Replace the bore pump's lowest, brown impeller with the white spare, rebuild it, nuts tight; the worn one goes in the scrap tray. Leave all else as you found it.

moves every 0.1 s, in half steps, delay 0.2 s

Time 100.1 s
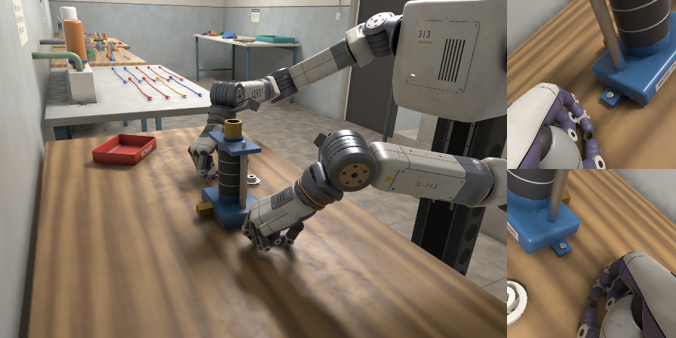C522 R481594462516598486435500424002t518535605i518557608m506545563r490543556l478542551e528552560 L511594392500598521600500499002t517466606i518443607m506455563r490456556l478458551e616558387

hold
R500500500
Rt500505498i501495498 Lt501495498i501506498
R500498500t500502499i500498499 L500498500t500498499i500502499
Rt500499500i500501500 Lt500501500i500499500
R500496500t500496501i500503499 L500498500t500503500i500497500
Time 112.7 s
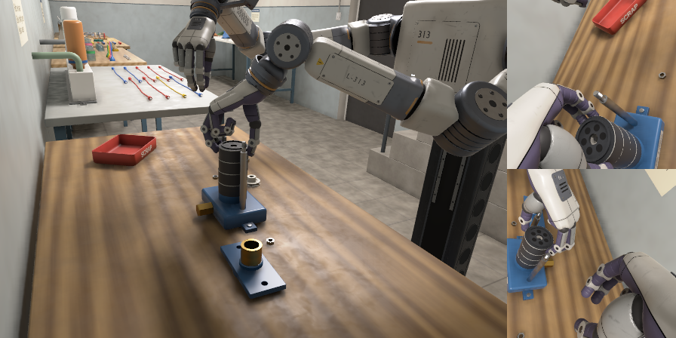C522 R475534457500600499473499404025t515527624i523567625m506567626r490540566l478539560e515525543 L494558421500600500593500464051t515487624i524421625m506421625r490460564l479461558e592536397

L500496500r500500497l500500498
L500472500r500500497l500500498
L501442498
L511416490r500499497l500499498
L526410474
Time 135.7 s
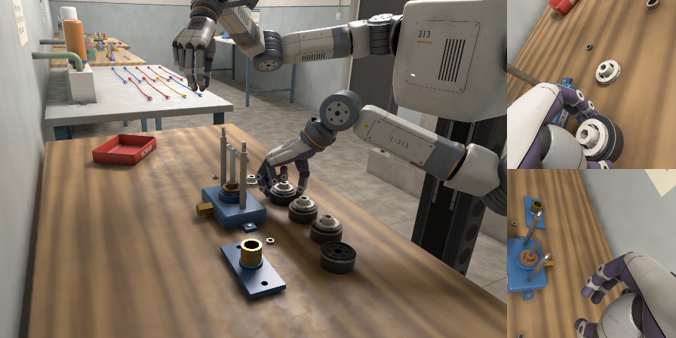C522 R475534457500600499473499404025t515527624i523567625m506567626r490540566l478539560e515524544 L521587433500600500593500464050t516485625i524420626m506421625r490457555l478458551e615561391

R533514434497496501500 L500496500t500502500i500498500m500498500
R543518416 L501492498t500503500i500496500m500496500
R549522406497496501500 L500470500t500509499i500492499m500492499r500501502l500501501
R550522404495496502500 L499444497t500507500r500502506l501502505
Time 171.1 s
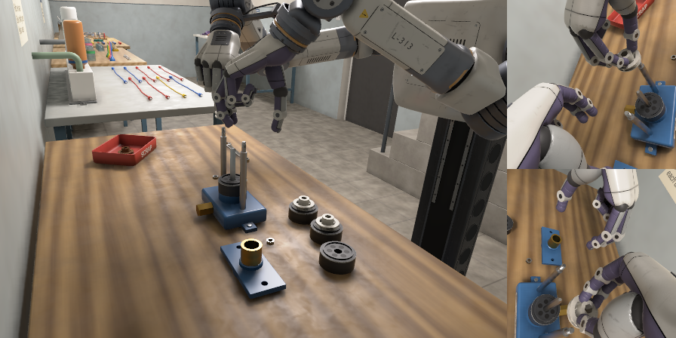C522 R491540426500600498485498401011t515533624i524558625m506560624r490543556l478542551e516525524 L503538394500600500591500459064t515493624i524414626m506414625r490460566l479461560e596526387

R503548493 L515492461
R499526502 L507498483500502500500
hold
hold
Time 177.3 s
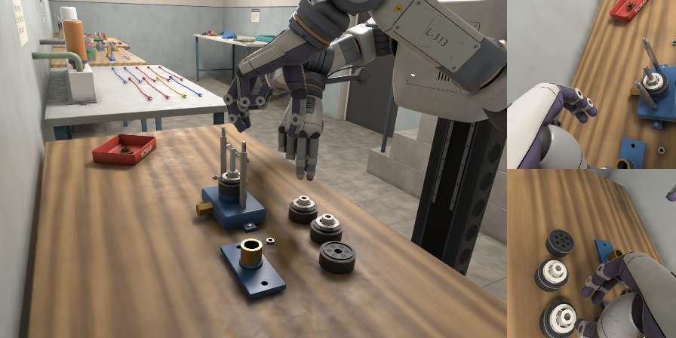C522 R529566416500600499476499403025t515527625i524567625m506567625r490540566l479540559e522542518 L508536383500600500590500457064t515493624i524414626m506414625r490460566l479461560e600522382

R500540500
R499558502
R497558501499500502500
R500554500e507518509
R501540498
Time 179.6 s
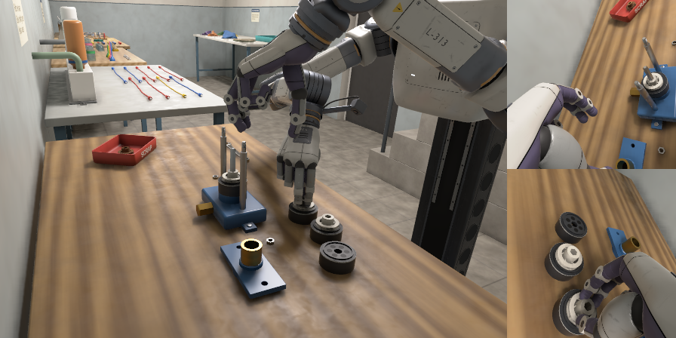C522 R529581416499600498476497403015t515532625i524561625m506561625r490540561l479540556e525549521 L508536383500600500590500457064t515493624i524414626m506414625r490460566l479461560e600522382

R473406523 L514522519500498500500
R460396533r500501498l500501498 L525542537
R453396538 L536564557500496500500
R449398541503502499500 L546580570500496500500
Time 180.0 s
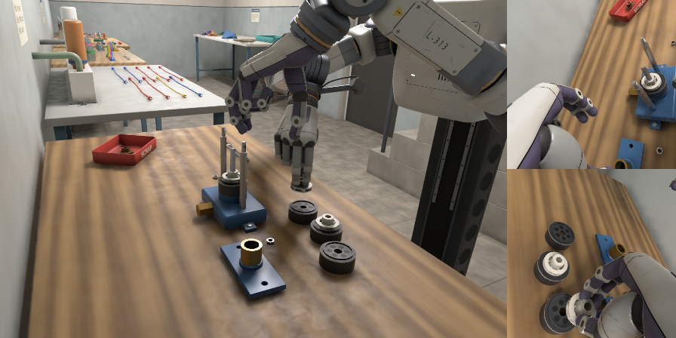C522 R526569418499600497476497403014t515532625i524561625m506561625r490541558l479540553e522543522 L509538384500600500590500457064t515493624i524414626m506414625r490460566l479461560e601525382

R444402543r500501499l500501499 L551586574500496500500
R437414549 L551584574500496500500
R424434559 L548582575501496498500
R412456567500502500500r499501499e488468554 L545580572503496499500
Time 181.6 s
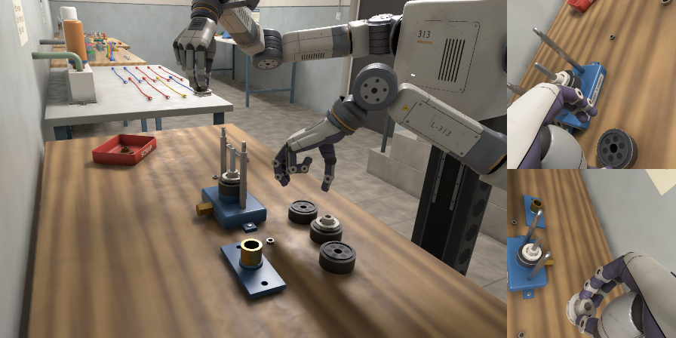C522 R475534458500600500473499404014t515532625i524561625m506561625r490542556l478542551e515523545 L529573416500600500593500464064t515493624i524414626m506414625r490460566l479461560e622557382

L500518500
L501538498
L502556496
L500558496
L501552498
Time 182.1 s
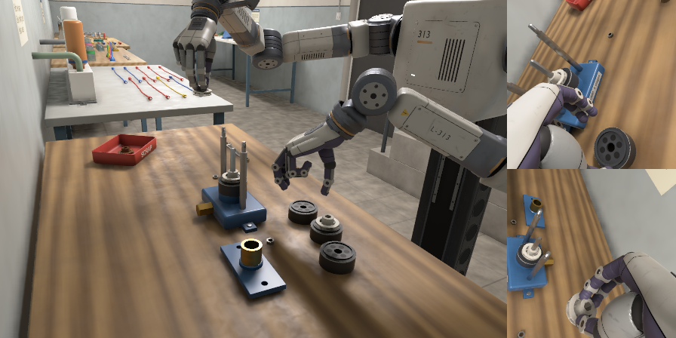C522 R475534458500600500473500404014t515532625i524561625m506561625r490542556l478542551e515523545 L529577416500600500593500464064t515493624i524414626m506414625r490460566l479461560e623558382

L500538500
L500520500
L500508500
hold
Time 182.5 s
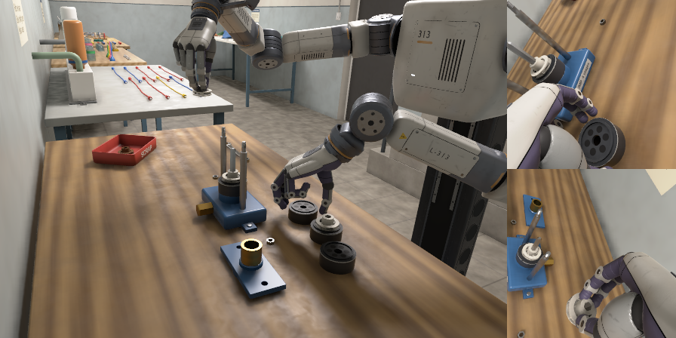C522 R475534458500600500473500404014t515532625i524561625m506561625r490542556l478542551e515523545 L529586415500600500593500464064t515493624i524414626m506414625r490460566l479461560e626562384

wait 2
Lt500495500i500510500m500505500
hold
Lt500495500i500505500m500505500
Lt500501500m500505500
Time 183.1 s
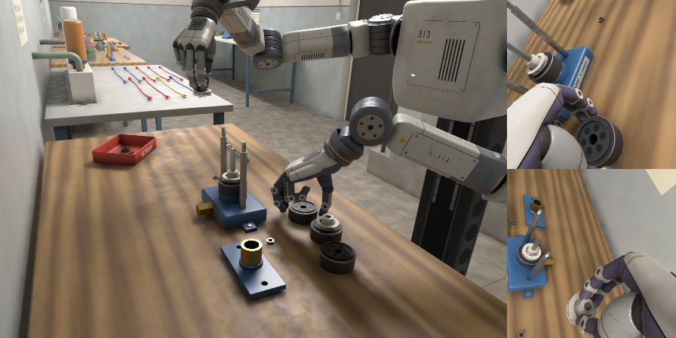C522 R475534458500600500473500404014t515532625i524561625m506561625r490542556l478542551e515523545 L529587415500600500593500464061t515492624i524416626m506415625r490460566l479461560e627562384

Rt503519494i498492497r500501500 Lt500497500i499502500m500501500
Lt501488499i499507499m500504499r500500498l500499498
Lt501479497i499510498m500507498r500500497l501500497
Lt501478497i499512498m500509498l501500497
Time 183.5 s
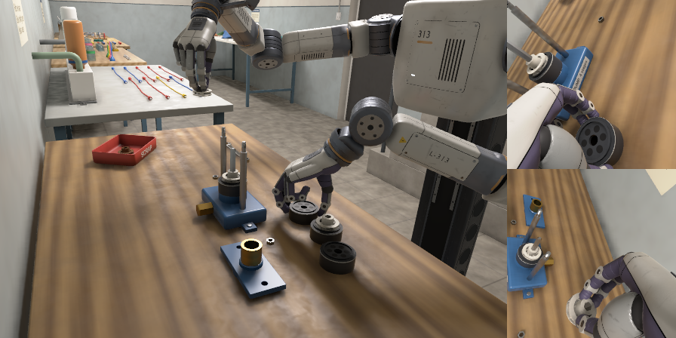C522 R475534458500600500473500404014t515532625i524561625m506561625r490542556l478542551e515523545 L529587415500600500593500464055t515490624i524421626m506421625r490460566l479461560e627562384

Lt501477497i499514498m500511498r500500497l501499497
Lr500500497l501500497
L500484500r500500497l500500498
L500454500t502477496r500500497l500500498
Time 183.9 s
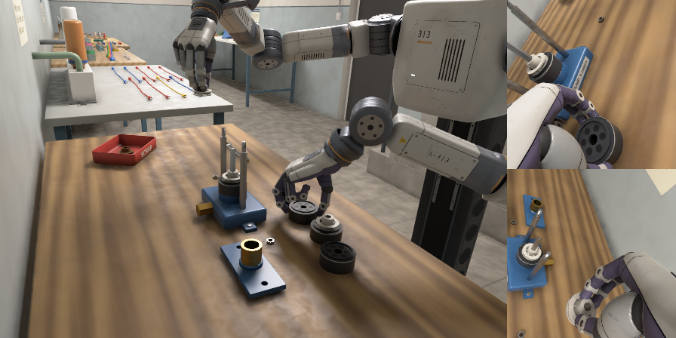C522 R475534458500600500473500404014t516532625i524561625m506560625r490543556l478542551e515523545 L529587415500600500593500464051t515488624i524422625m507422625r490460562l479461556e627562384

L496422500
L488396502m499509498r499499498l500499498
L481384505
L472380505
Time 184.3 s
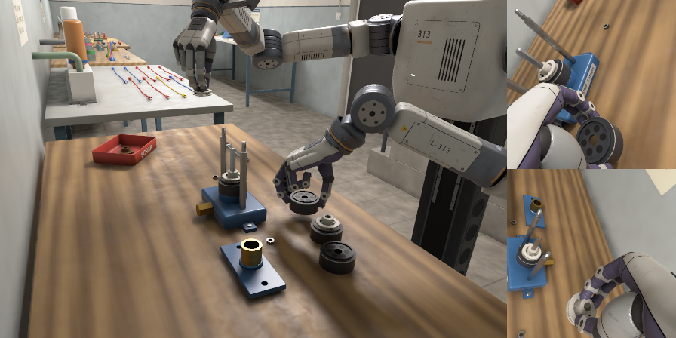C522 R475534458500600500473500404014t516532625i524561625m506560625r490543556l478542551e515523545 L529580415500600500593500464051t514488624i524422625m507422625r491460559l479460553e624559382

Rt501519494m499494498 L463384506r500499499l500499499
L457386508
L441400511
L420422513r500499499
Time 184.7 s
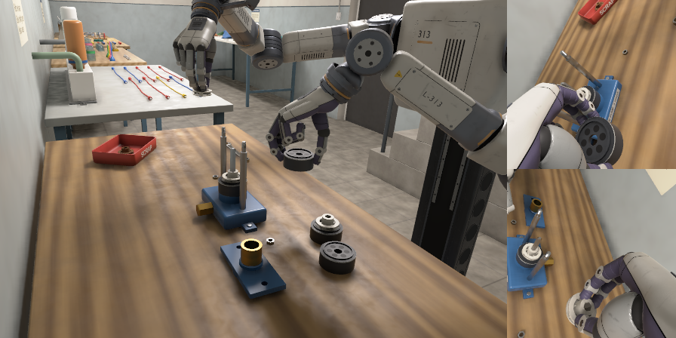C522 R475534458500600500473500404014t516532625i524561625m506560625r490543556l478542551e515523545 L524557416500600500593500464051t514488624i524422625m506422625r490459557l478459552e613548382

L401454518
L386482521500500500500
Rt500519493 L398518519
L430558511
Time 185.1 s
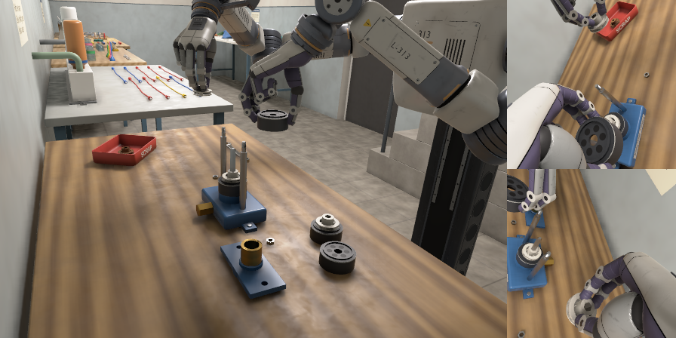C522 R475534458500600500473500404014t516532625i523561625m505560625r490543556l478542551e515523545 L509540418500600500593500463051t514488624i524422625m506422625r490458556l478459551e598534388

L463576504
Ri499491497m500493497 L487572499
Rt499511497i499493499m501495498 L498548499
L500524500
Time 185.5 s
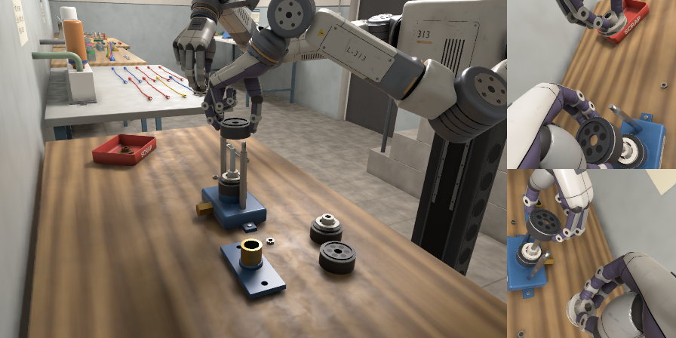C522 R475534458500600500473500404011t516534624i523561625m505561625r490543556l478542551e515523545 L494548421501600500593499463051t514488624i524422625m506422625r490458556l478459551e589531398

hold
Rt501513496i499495498
hold
L502504501
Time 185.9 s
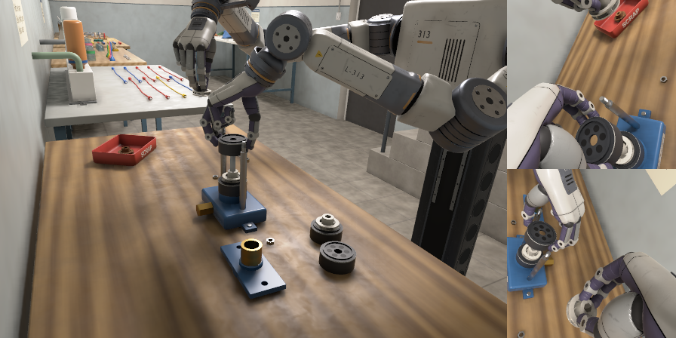C522 R475534458500600500473500404012t514533624i524560626m507561625r490543556l478542551e515523545 L493555421500600500593500464051t514488624i524422625m506422625r490458556l478459551e590535398

L502518501
L499534502497500501500
L499546502
L500550500498500499500
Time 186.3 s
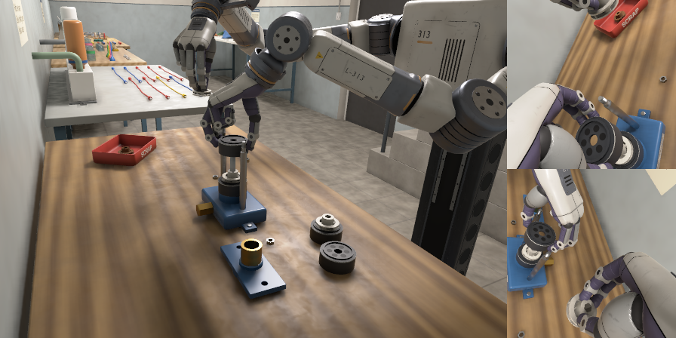C522 R475534458500600500473500404012t514533624i524560625m507561625r490543556l478542551e515523545 L494556421500600500593500464051t514488624i524422625m506422625r490458556l478459551e591536398

L500548500
L500544500
L500536500e507512499
L500528500
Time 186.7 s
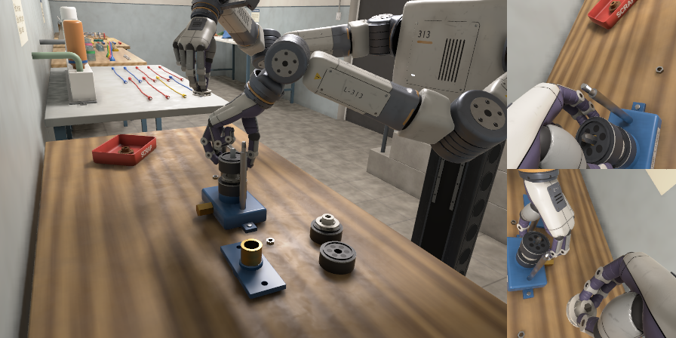C522 R475534458500600500473500404012t514533624i524560625m507561625r490543556l478542551e515523545 L493565421500600499593499464051t514488624i524422625m506422625r490458556l478459551e592540399

L500514500t503477497r500499499
Rt502512496
hold
hold
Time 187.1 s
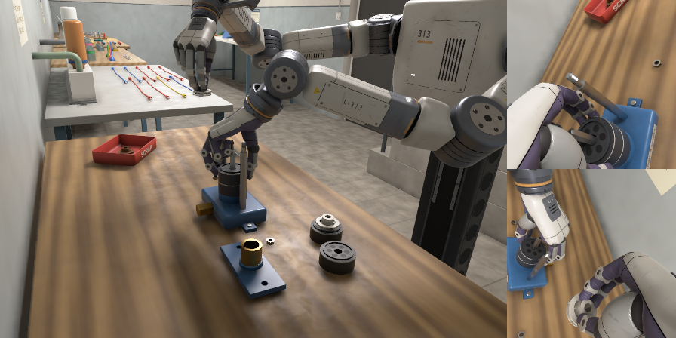C522 R476534458500600500473500404012t514533624i524560625m507561625r490543556l478542551e515523545 L493570421500600499593500464051t514488624i524422625m506422625r490458556l478459551e593542399

L500504500t501488499i499507499m500505499
L500500500t500499500i500500501m500500501
L500498500t500502500i500498500m500498500
L501492498t500504500i500496500m500496500
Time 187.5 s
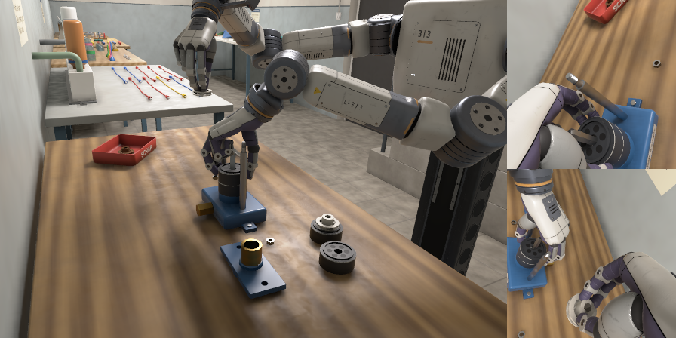C522 R476534458500600500473500404012t515534624i524560625m507561625r490543556l478542551e515523545 L493570422500600499593500464052t515489624i524422625m506422625r490457556l478459551e593542399

R500500500 L501472498t500505500i500493500m500493500r500501502l500501502
R503500497 L500444500t500503500i500494500m500494500r500502506l500501504
R510502482498498499500 L500412500t501500500r500501504l500501503
R518506464498496499500 L501394498m500499500l501501505
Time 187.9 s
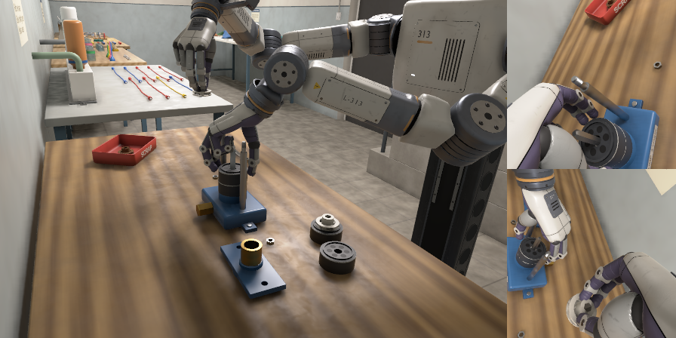C522 R475534458500600500473500404012t515534624i524560625m507561625r490543556l478542551e515523545 L493567421500600499593499464063t514493624i524416626m506416626r490458557l478459552e593541399

R531510437500494500500 L506390481500502500500t500499500r500502503
R542514418499492502500 L516404459r500502504l501501504
R547514407499490502500 L527434427500504500500l500500502
R548514405497490501500i499494498m499494497 L535462404502504501500r500500502l500500501
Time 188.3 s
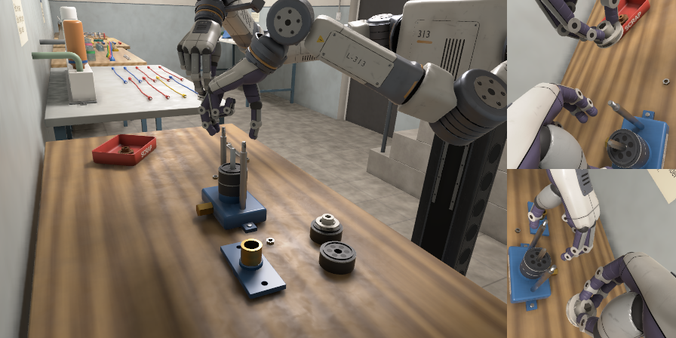C522 R480536449500600499476499403012t515534624i524560625m507561625r490543556l478542551e515524541 L494547419500600499593499463064t515493624i524414626m506414625r490460562l479461558e590532398

R548516405498490499500e506498431 L539480390502506501500
R546520409498490499500e509500434 L539484390502506501500r500499501
R535540428499492502500e511512450 L537484398500506500500r500499501
R525558452499494502500e511526470 L533486409501504498500
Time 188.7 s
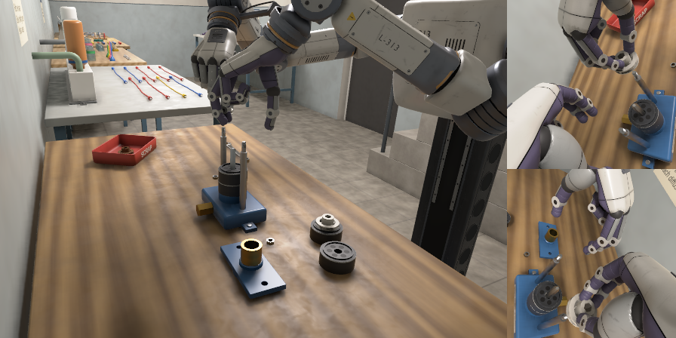C522 R489539430500600498482498402012t515533624i524560625m506561625r490543556l478542551e515525528 L501539401500600500592500460064t515493624i524414626m506414625r490461565l479461559e594527390

R511562479t502513496m500494498 L525488432
R503548493t502512496 L515492456500502500500
R500526500 L507496479
hold
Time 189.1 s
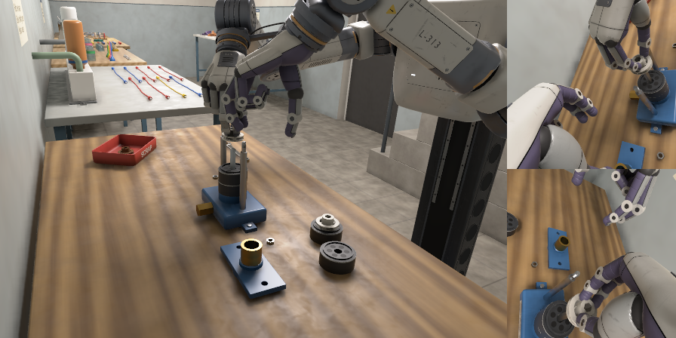C522 R494549422499600498486498401012t515534624i524560625m506561625r490543556l478542551e517528520 L507536384500600500591500458064t515493624i524414626m506414625r490460566l479461559e599524384

R500500500
R500500500
hold
R500502500500502500500
R500504500500508500500
R500508500501510498500
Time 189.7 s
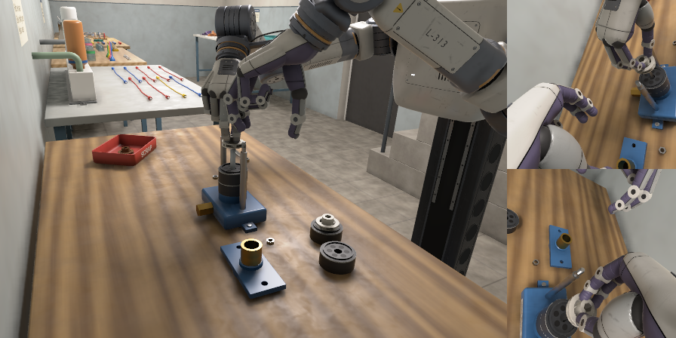C522 R494551422499600498486498401012t516533624i524560625m506560625r490543556l478542551e518530521 L507536382500600500590500457064t515493624i524414626m506414625r490460566l479461559e600523383

R500510500501510498500
R500514500
R500516500
R499514502
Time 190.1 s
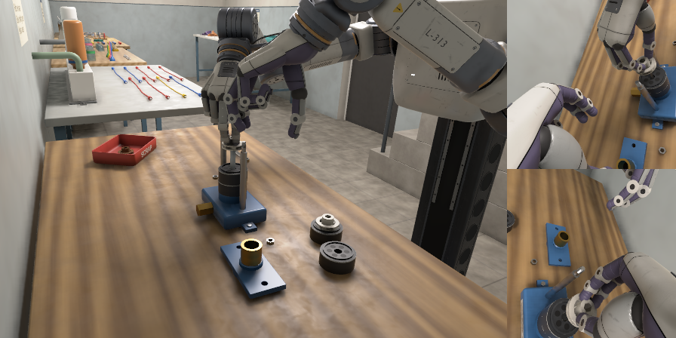C522 R494553422500600498480498402012t516533624i524560625m506560625r490543556l478542551e518531521 L507536383500600500590500457064t515493624i524414626m506414625r490460566l479461559e600523383

Rt500512497
Rt500513496i499493498
Rt501515495m500493497
Rt501517494i498492497
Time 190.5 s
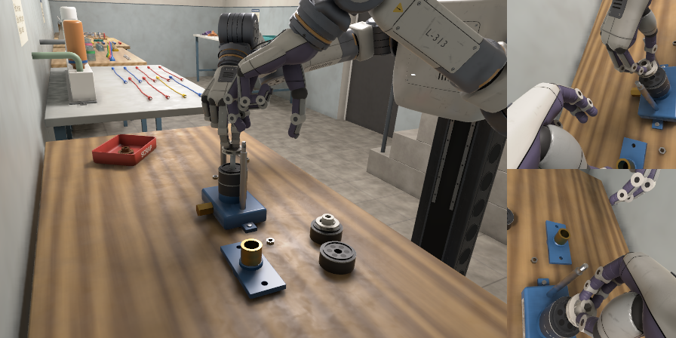C522 R494555422500600498480498402012t516533624i524560625m506560625r490543556l478542551e518532522 L508536383500600500590500457064t515493624i524414626m506414625r490460566l479461559e600523383

R498506499t501518494i498491497m500491497
R498522499502500501500t501519493m500491496
R499538497
R499552497504500500500i498491497
R498560499505500498500
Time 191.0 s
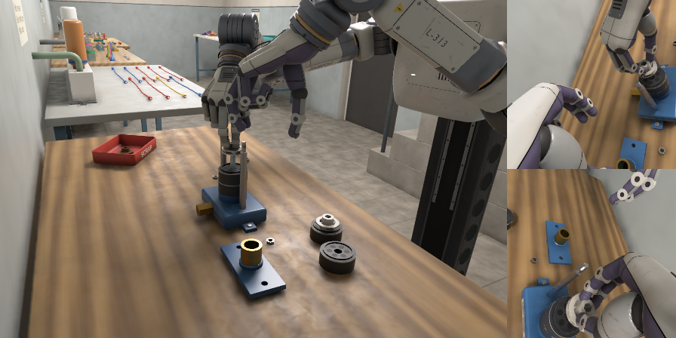C522 R494555422500600498480498402011t516534624i524560625m506560625r490543556l478542551e518532522 L508536383500600500590500457064t515493624i524414626m506414625r490460566l479461559e600523383

R498562499505500498500
R498558499505500498500
R498540499 L498502499
R500538500
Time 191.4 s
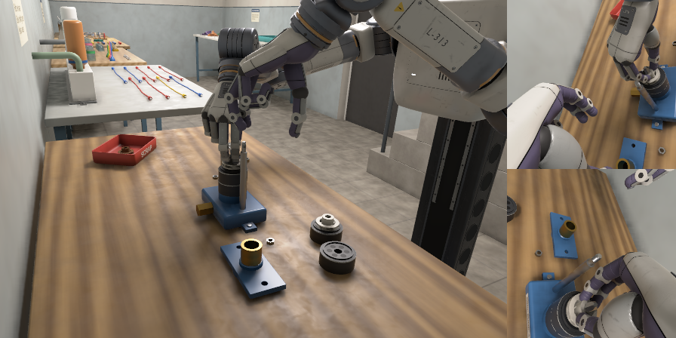C522 R494563422500600500479500402011t516533624i524560625m506560625r490543556l478542551e519536521 L508536383500600500590500457064t515493624i524414626m506414625r490460566l479461559e600523383

hold
hold
hold
R498526499t501510497i499496499m500496498
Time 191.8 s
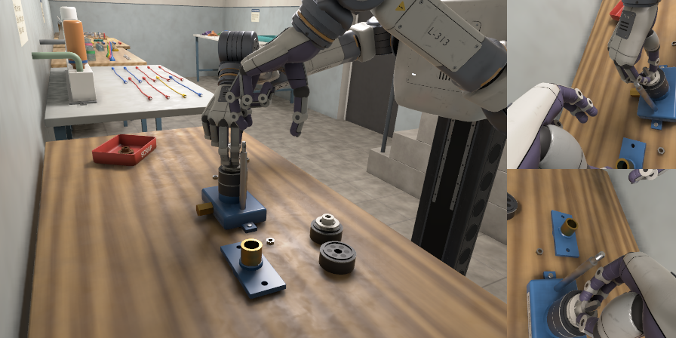C522 R494564421500600500479500402011t516533624i523559625m506560625r490543556l478542551e519536521 L508535383499600500590500457064t515493624i524414626m506414625r490460566l479461559e600523383

R498516499t500499500i500499500m500499500
R498506499t500498500i500502500m500502500
R499494502t500496500i500505500m500504500
R499470502t500495500i500508500m500507500r500499502l500499501
R500440500i500507500m500506500r500500504l500500503
